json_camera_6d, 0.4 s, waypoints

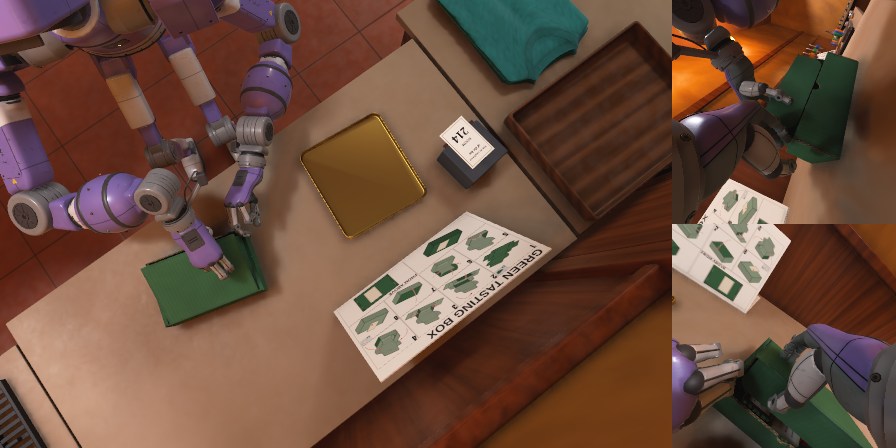R -263 70 1058, 5 28 96, 51 82 -27, 63, tips 14 8 125, 23 86 125, 7 86 125, -10 40 66. L -202 6 1110, 26 85 47, 51 -53 68, 27, tips 16 -26 124, 23 -68 126, 7 -68 125, -10 -40 66. Base. Camera 1179, 0 -15 -99
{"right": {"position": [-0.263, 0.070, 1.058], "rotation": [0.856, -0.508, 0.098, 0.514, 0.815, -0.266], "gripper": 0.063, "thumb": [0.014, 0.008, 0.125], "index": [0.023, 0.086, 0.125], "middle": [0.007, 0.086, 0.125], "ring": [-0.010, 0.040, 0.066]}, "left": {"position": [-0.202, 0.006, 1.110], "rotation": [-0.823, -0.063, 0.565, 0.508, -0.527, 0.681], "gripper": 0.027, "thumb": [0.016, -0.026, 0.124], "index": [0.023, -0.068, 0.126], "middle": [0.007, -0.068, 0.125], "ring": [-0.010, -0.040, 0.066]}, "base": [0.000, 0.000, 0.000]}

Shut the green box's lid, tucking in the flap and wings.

{"right": {"position": [-0.266, 0.063, 1.073], "rotation": [0.853, -0.510, 0.113, 0.516, 0.789, -0.335], "gripper": 0.050, "thumb": [0.014, 0.015, 0.125], "index": [0.024, 0.086, 0.125], "middle": [0.007, 0.086, 0.125], "ring": [-0.010, 0.040, 0.066]}, "left": {"position": [-0.201, 0.007, 1.116], "rotation": [-0.818, -0.071, 0.571, 0.513, -0.539, 0.668], "gripper": 0.023, "thumb": [0.015, -0.025, 0.124], "index": [0.024, -0.062, 0.124], "middle": [0.007, -0.068, 0.125], "ring": [-0.010, -0.040, 0.065]}, "base": [0.000, 0.000, 0.000]}
